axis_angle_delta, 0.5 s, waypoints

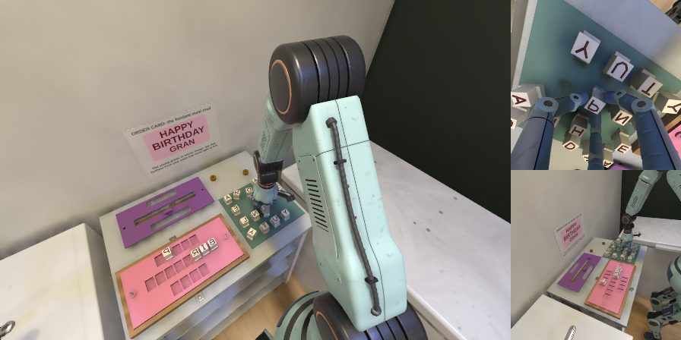R 384 -119 855, 1 -1 -100, 0 100 -1, 28, tips 0 -22 146, 19 11 146, -20 11 146. Base. Camera 37 165 1544, 56 -39 -73, -57 -82 0

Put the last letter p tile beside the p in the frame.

position: 0.0 0.0 1.4; gripper: 0.9; thumb: 0.0 0.7 -0.3; index: -1.0 -0.6 -0.5; middle: 1.0 -0.5 -0.5
